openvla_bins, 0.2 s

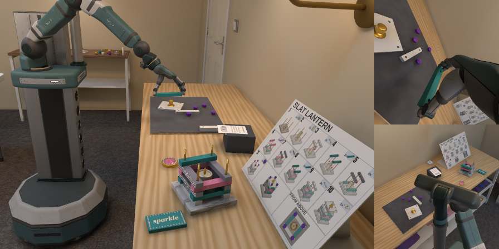R -83 -143 1371, 7 100 3, 97 -8 23, 96, tips 15 -19 119, 21 113 120, 4 112 122. Base. Camera 545, 5 -92 -39

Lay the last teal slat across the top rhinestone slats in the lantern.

116 101 148 129 119 125 255 128 128 128 128 128 128 128 128 128 128 128 128
